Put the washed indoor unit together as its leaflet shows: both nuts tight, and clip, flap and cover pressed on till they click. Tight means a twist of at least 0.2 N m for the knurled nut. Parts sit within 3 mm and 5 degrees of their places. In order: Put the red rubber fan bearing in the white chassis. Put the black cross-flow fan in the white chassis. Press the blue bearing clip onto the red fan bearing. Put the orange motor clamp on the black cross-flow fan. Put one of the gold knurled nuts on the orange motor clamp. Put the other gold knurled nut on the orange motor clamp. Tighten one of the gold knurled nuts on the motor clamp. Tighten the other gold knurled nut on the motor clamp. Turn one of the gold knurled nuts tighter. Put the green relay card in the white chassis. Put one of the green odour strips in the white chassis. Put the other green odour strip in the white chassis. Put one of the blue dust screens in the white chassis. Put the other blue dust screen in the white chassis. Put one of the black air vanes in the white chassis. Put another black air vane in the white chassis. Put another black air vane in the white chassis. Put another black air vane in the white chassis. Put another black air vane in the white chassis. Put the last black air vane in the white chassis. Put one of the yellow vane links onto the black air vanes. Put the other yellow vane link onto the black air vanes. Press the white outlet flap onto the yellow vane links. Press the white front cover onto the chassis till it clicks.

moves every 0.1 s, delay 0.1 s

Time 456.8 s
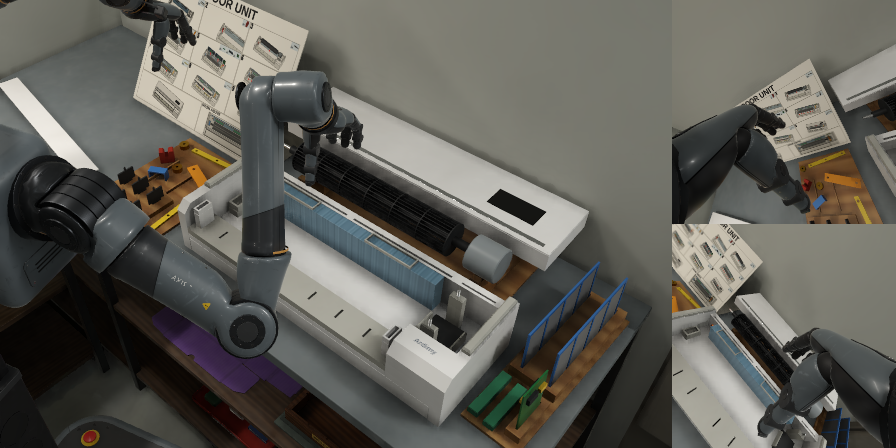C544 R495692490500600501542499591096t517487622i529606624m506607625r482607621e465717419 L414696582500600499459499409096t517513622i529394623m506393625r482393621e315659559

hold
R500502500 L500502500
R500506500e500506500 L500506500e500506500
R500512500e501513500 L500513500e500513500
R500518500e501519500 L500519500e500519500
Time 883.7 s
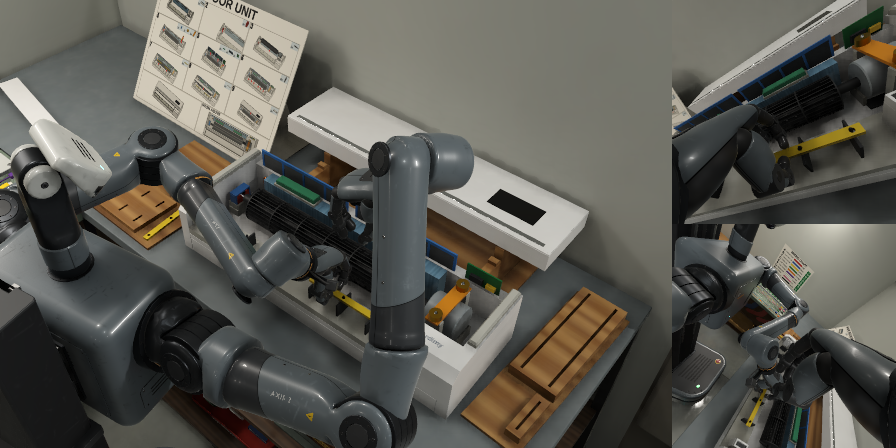C544 R507690442495600506421492560015t516531623i525563625m506562624r487540567e512706368 L499764474512599498455504411004t517469607i525443610m506455564r487458557e414712515

Lt500506500i501491499m500501504r500501504
Lt501503500m500500506r500501505
Lt500501500m500500506r500501505
Lt500499500m500500506r500501506
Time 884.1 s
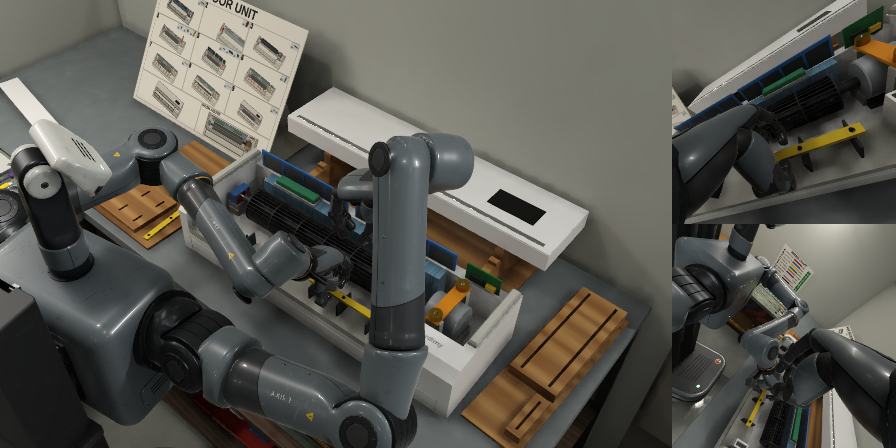C544 R507690442495600506421492560015t516531623i525563625m506562624r487540567e512706368 L499765474512599498454504411013t517475607i526435609m506456567r487459560e414712515

Lm500501505
Lr500500504
Lm500500502
Li500501500
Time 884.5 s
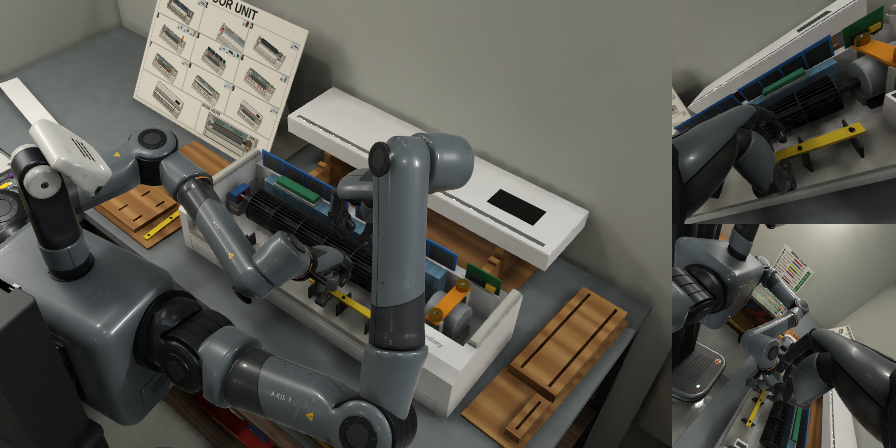C544 R507690442495600506421492560015t516531623i525563625m506562624r487540567e512706368 L499765474512599498454504411012t517474607i526433609m506456574r487460566e414712515

hold
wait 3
L500494500
L499485500
L499474500e500481499
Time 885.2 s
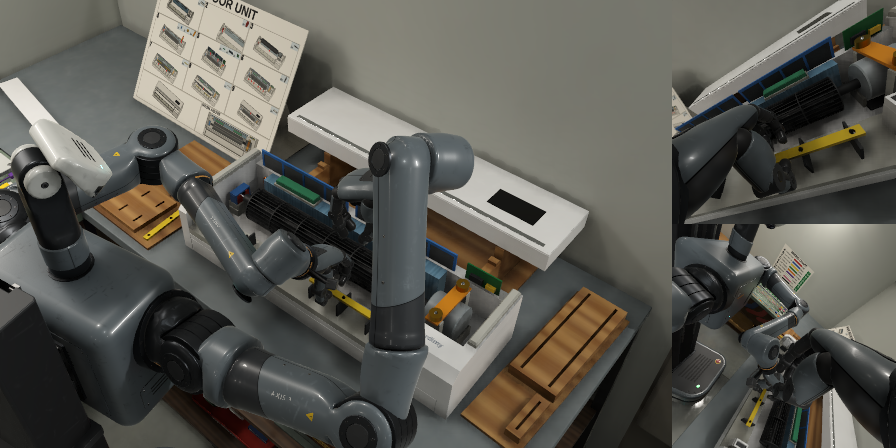C544 R507690442495600506421492560015t516531623i525563625m506562624r487540567e512706368 L499763474512599498454504411012t517474607i526434609m506456574r487460567e414711515

L500465500e499463498
L500463500e497458497
L499469499e497470497
L500479499e498484498
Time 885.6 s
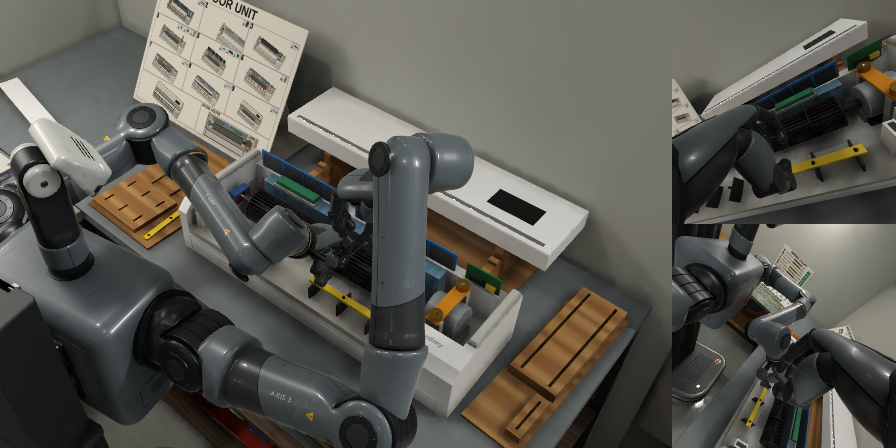C544 R507690442495600506421492560015t516531623i525563625m506562624r487540567e512706368 L498749475513599498455504411012t517474607i526434609m506456574r487460567e413698514

L500490500
L500497501
hold
hold
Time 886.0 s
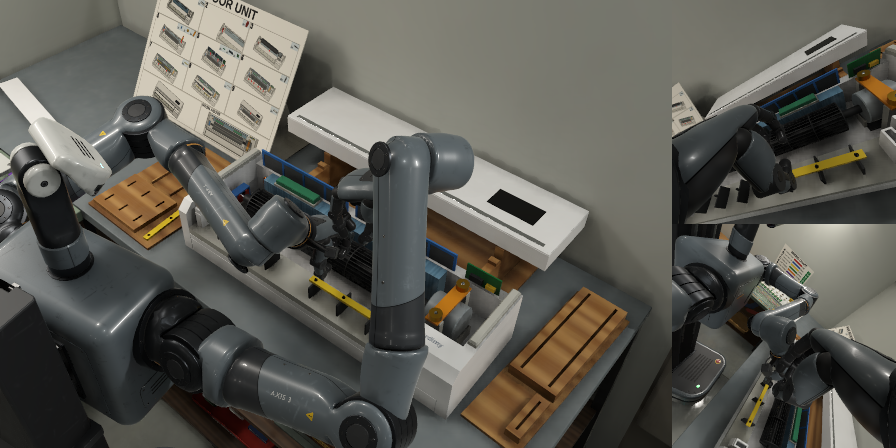C544 R507690442495600506421492560015t516531623i525563625m506562624r487540567e512706368 L498745474512599498454504411012t517474607i526434609m506456574r487460567e412694514

hold
B497500503
B488500511
B476499524
L497498498 B464499536
